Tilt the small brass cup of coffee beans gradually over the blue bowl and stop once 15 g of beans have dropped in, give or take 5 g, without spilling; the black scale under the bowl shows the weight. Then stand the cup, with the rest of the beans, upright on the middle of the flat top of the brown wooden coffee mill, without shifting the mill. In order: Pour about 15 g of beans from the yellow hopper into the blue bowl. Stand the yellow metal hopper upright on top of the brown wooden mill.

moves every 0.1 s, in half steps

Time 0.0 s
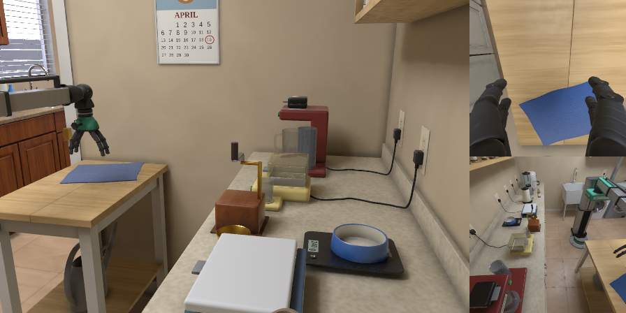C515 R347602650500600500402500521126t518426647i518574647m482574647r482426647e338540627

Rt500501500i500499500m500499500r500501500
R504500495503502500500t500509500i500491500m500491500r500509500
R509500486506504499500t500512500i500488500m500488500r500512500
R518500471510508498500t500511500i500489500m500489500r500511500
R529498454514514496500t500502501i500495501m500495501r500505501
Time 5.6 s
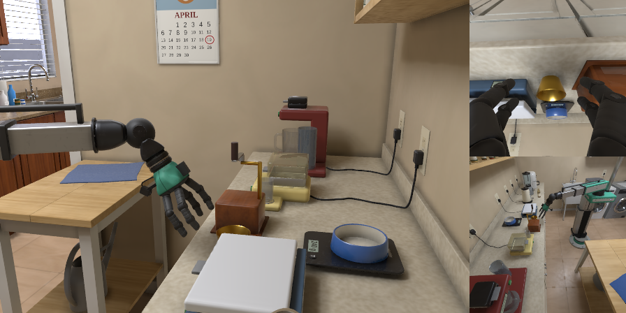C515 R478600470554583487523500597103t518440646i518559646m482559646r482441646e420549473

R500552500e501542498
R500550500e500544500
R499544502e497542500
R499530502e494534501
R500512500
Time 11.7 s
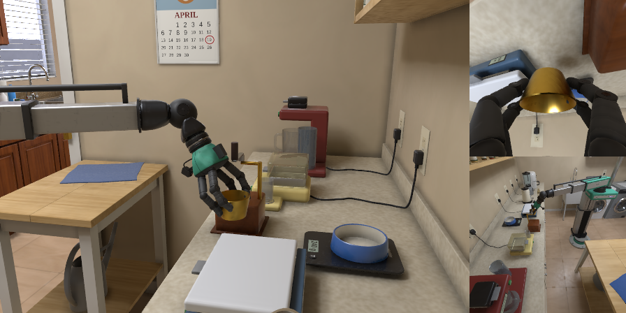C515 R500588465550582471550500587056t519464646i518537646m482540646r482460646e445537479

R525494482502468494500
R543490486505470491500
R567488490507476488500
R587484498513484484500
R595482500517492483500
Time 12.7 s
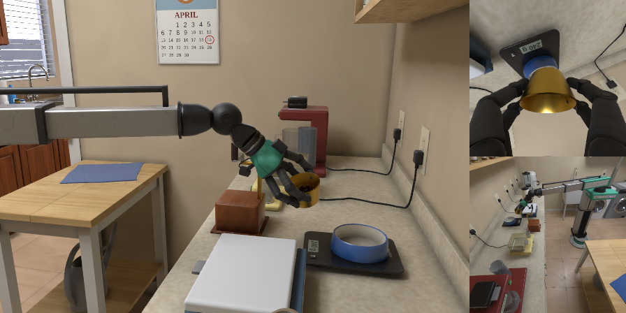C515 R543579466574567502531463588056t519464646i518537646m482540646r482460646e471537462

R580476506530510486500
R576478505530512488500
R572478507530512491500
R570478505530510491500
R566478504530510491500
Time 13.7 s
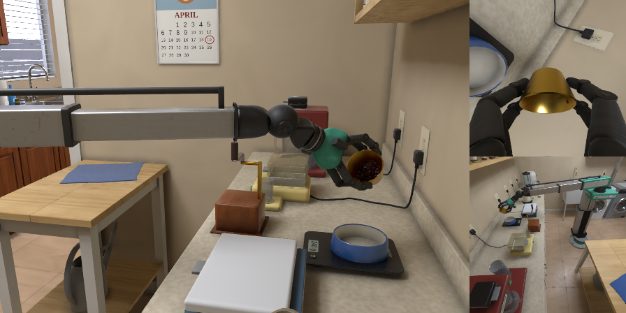C515 R579568469585549520536419547056t519464646i518536646m482539646r482460646e501537455

R522490502514504499500
R514494501510502498500
hold
R502498501
hold
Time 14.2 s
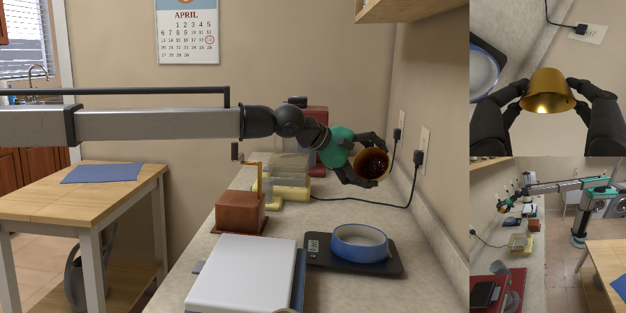C515 R582566469585548522536416541056t519464646i518536646m482539646r482460646e504537454

hold
hold
hold
hold
R498508499e498508499
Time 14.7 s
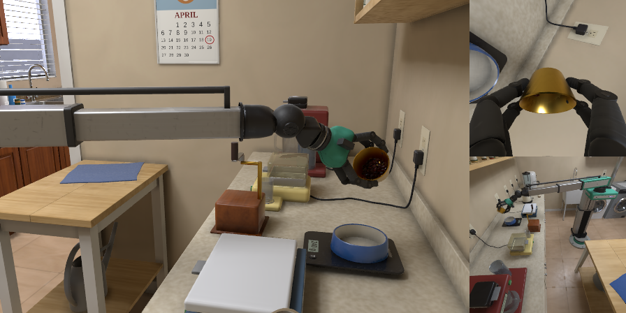C515 R582567469585548522536416541056t519464646i518536646m482539646r482460646e504537454

R498522499e498522499
R500538500e500536500
R500550500e503542500
R500558500e504544501
R500554500e504544501
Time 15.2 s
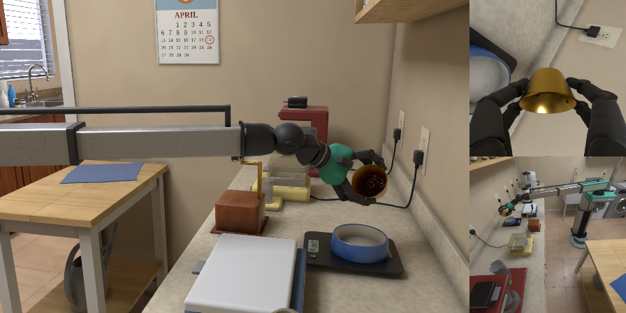C515 R582578469584549522537417542056t519464646i518536646m482539646r482460646e504547454

R500550500e502544501
R500546500e500542500
R500538500e497544500
R500522500e496530499
hold
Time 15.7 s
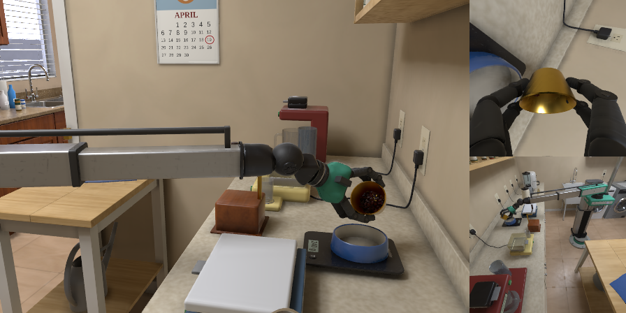C515 R582588469585547522536416541056t519464646i518536646m482539646r482460646e504558454

hold
hold
hold
R498500499506504502500
R498500499515508504500
R500500497522514505500
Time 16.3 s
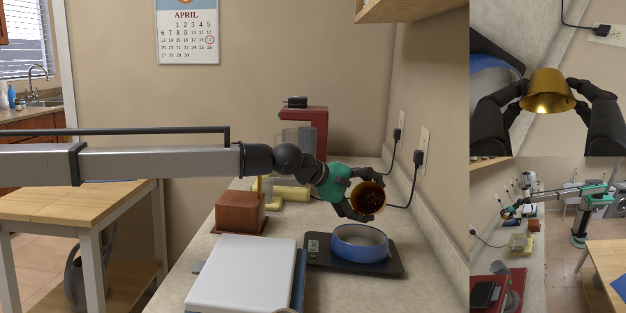C515 R581587469585548522538415536056t519464646i518536646m482539646r482460646e504558454

R498498496526518506500
R498498496529518505500
R499498494529518505500
R501500493529518505500
R499500494529520505500t500511498i500484497m500487498r500515498
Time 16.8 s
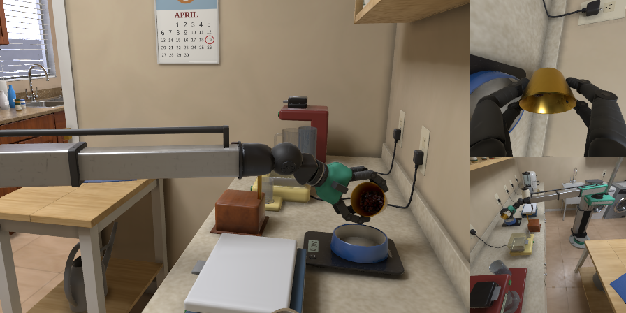C515 R581587468586547520547412505056t519464646i518536646m482539646r482460646e504558454

R498498493529520505500
R498498493529518505500
R499498492529518505500
R499498494529520505500
R499498494529520505500
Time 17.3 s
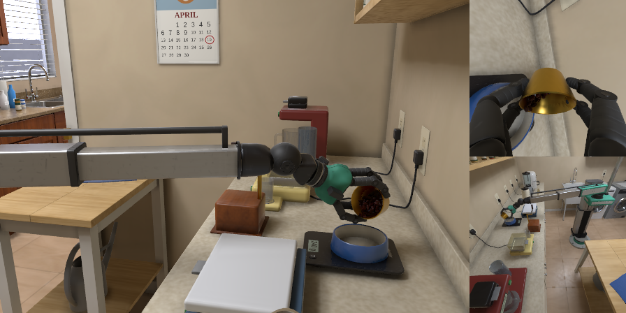C515 R581587466587547517550418472055t519464646i518536646m482539646r482460646e503558454

R499498494527520504500
R499498492527520504500
R498498493530520504500
R499498492530518504500
R498500493527518504500
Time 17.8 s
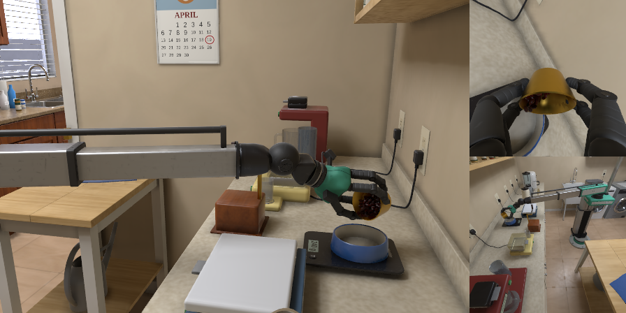C515 R581587463588546513545432441055t519465646i518536646m482539646r482460646e502558454

R499500494526518503500
R498498496522514502500
R498498496514510501500
R500500497510506500500
hold
